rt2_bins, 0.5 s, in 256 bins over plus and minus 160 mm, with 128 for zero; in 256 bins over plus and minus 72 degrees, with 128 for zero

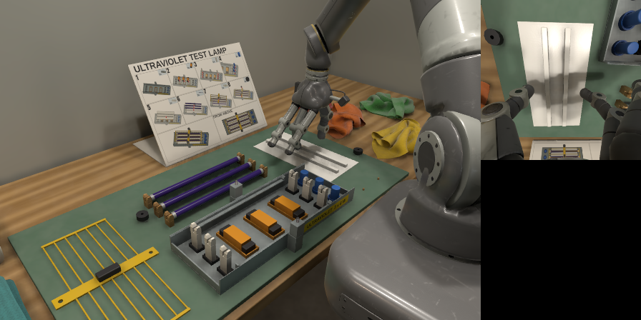R 520 -346 75, -1 4 -100, 5 100 4, 87, tips 0 -63 176, 30 124 157, 0 47 177, -30 124 157. Base. Camera -7 495 565, 60 -63 -50, -72 -69 1

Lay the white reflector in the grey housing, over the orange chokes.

0 137 121 114 127 128 131 155 128 141 122 128 128 128 128 124 122 128 128 128 128 128 128
